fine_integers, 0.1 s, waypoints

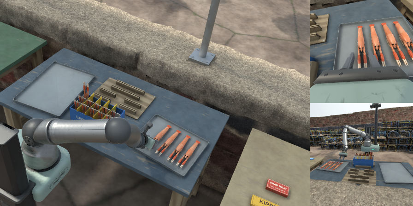R 486 -328 61, 76 -11 -64, -14 -99 0, 43. Base. Camera -639 -761 1401, 69 27 -67, 45 -88 11
48602,-32794,6096,27893,-1943,12993,4272,0,0,0

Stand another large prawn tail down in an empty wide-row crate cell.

48602,-32794,3596,27981,-1934,12914,4272,0,10,1
